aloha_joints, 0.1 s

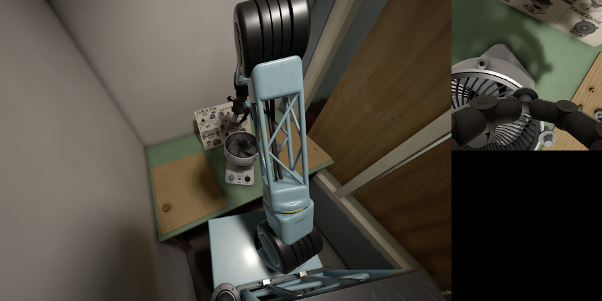R joints -16 29 -21 104 11 47 44, 714 -15 1065, 3 -3 -100, 58 -81 5, 7, tips 0 -17 158, 30 95 176, 0 13 161, -30 95 176. Torso joints 555. Base. Camera 15 191 1700, 61 -10 -78, -16 -99 0
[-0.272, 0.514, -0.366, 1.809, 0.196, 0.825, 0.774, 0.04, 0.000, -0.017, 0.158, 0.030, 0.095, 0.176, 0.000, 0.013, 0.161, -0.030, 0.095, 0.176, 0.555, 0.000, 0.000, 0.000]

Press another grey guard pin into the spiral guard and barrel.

[-0.346, 0.482, -0.365, 1.808, 0.181, 0.868, 0.856, 0.00, 0.000, -0.009, 0.154, 0.030, 0.095, 0.176, 0.000, 0.001, 0.154, -0.030, 0.095, 0.176, 0.555, 0.000, 0.000, 0.000]
